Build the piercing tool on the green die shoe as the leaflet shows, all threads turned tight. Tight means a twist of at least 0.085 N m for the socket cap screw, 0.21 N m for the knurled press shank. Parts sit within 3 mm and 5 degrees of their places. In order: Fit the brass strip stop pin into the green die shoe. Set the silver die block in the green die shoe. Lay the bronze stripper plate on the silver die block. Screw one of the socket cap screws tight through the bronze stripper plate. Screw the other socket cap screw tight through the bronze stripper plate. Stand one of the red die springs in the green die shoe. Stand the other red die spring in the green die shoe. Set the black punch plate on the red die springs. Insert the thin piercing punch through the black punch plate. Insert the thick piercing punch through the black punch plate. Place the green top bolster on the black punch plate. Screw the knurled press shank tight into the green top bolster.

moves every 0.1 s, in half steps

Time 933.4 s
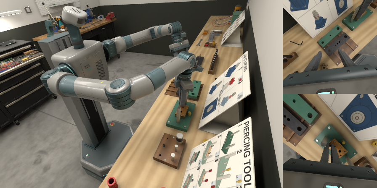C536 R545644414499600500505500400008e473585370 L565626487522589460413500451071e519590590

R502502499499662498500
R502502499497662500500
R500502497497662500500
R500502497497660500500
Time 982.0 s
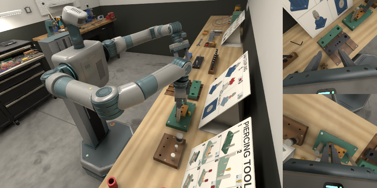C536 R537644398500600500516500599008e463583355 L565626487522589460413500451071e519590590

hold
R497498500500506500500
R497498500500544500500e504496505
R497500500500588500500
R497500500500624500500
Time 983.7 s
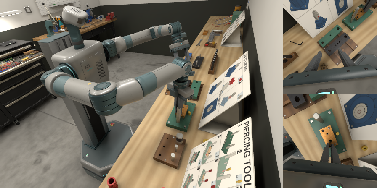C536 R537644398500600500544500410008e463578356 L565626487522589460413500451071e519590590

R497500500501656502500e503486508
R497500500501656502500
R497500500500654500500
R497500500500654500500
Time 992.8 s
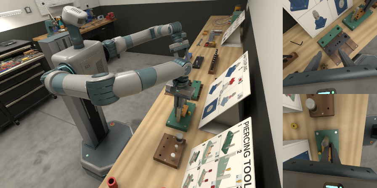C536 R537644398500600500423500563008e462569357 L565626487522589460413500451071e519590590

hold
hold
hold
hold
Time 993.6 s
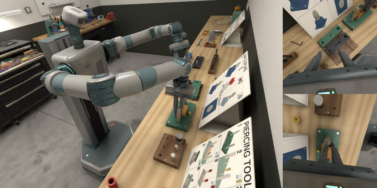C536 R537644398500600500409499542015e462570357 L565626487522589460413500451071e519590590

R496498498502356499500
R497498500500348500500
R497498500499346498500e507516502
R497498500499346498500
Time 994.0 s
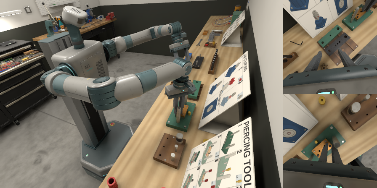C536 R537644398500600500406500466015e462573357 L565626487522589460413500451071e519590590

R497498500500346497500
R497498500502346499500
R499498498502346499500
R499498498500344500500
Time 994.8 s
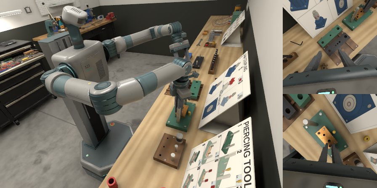C536 R537644398500600500537500407015e463578356 L565626487522589460413500451071e519590590

R496498498502346499500
R497498500502344499500
R497498500499344498500e501508502
R497498500500344500500
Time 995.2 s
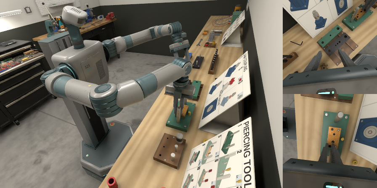C536 R537644398500600500593500462015e463580355 L565626487522589460413500451071e519590590

R497498500500346500500
R497498500500346500500
R497498500502346499500
R497498500502344499500
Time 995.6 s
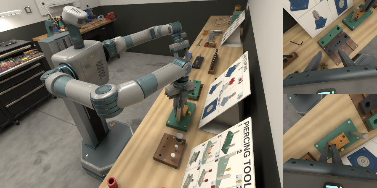C536 R537644398500600501591500541015e463581356 L565626487522589460413500451071e519590590

R496498498502344499500
R496498498500344500500
R497498500499352498500
R497498500499390498500
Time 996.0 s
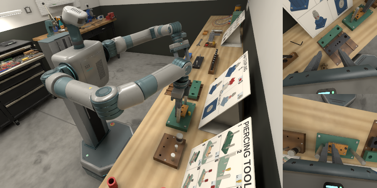C536 R537644398500600500535500594015e463583355 L565626487522589460413500451071e519590590

R497498500500434500500
hold
R497498500500490500485
hold
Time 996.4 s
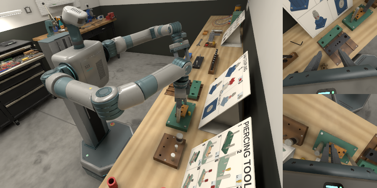C536 R537644398500600500516500599008e463583355 L565626487522589460413500451071e519590590

hold
hold
R497500500500508500500
R497500500500544500500
R497500500500588500500e504494505
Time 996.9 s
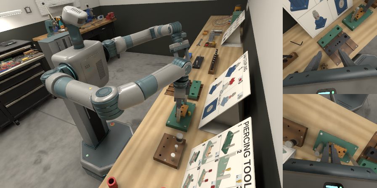C536 R537644398500600500526500597007e463583355 L565626487522589460413500451071e519590590

R497500500500624500500
R497500500500644500500
R497500500500650500500
R497500500500654500500
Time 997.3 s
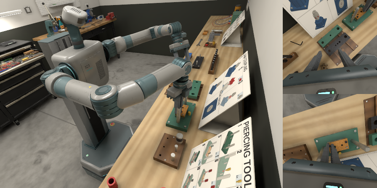C536 R537644398500600500583500556007e463582355 L565626487522589460413500451071e519590590

R497500500500654500500
R497500500500656500500
R497500500500654500500e500490503
R497500500500656500500
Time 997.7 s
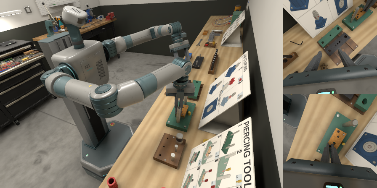C536 R537644398500600500598500479008e463580355 L565626487522589460413500451071e519590590

R497500500500654500500
R497500500500656500500
R497500500500654500500
R497500500501656502500
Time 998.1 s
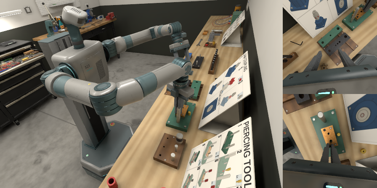C536 R537644398500600500552500415008e463578356 L565626487522589460413500451071e519590590

R497500500501654502500
R497500500501656502500e502488506
R497500500500654500500
R497500500500656500500
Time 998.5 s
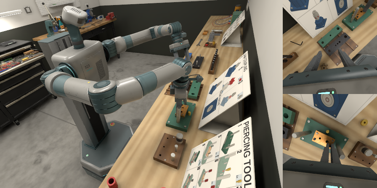C536 R537644398500600501475501403008e463577356 L565626487522589460413500451071e519590590

R497500500498654501500
R497500500498656501500
R497500500498654501500
R497500500500656500500
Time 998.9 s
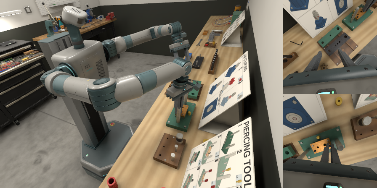C536 R537644398500600500413500451008e462574356 L565626487522589460413500451071e519590590

R497500500500654500500
R497500500500656500500e502480509
R497500500500654500500
R497500500500648500500
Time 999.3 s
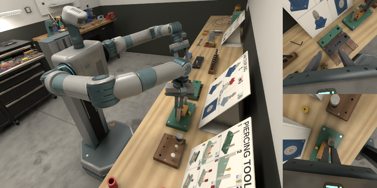C536 R537644398500600500404500529008e462571357 L565626487522589460413500451071e519590590

R497500500500610500500
R497500500500566500500
R497500500500530500500
hold
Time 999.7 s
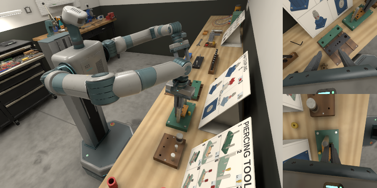C536 R537644398500600500422500563008e462569357 L565626487522589460413500451071e519590590

hold
hold
hold
R497500500500500500510
R497500500500498500507
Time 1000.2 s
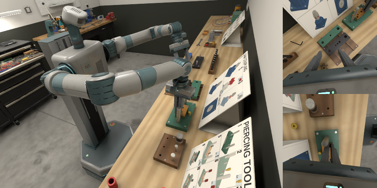C536 R537644398500600500423500563017e462569358 L565626487522589460413500451071e519590590

hold
hold
R497496500500492500500
R497496500500456500500
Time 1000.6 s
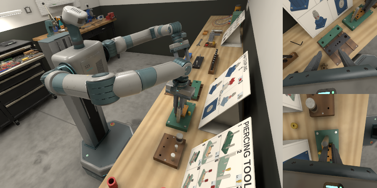C536 R537644398500600500422500562015e462569358 L565626487522589460413500451071e519590590

R497496500502412499500
R497498500502376499500
R496498498502356499500
R497498500500350500500
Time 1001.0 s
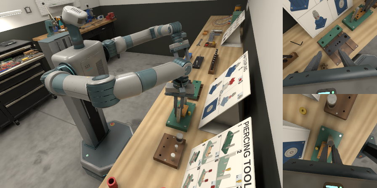C536 R537644398500600501401500516015e462571357 L565626487522589460413500451071e519590590

R497498500500346500500
R497498500499346498500
R499498498500344497500
R497498500502346499500
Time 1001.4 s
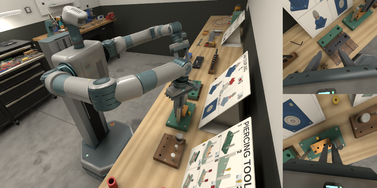C536 R537644398500600500420500440015e462574356 L565626487522589460413500451071e519590590

R496498498502346499500
R497498500500346500500
R497498500502344499500
R497498500499344498500e505510504
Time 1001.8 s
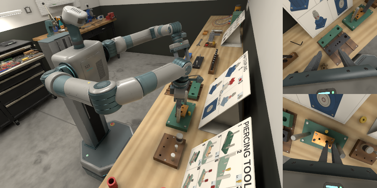C536 R537644398500600500487500401015e463577356 L565626487522589460413500451071e519590590

R497498500502344499500
R497498500502346499500
R497498500502346499500
R497500500500346500500
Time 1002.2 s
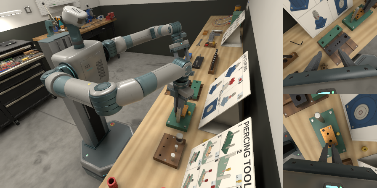C536 R537644398500600501563501422015e463579356 L565626487522589460413500451071e519590590

R497498500499344498500
R497498500499344498500
R497498500502344499500
R497498500502346499500
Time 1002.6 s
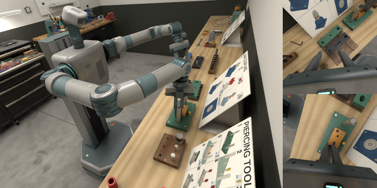C536 R537644398500600500600500492015e463581355 L565626487522589460413500451071e519590590

R499498498500346500500
R498498497500346500500
R497498500500344500500
R497498500500344500500
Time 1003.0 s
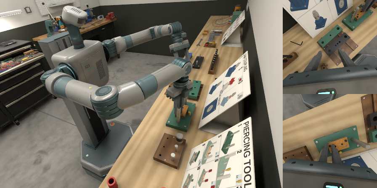C536 R537644398500600500575500566015e463582355 L565626487522589460413500451071e519590590

R497498500502352499500
R497498500500390500500e504504505
R497498500500434500500
R497498500
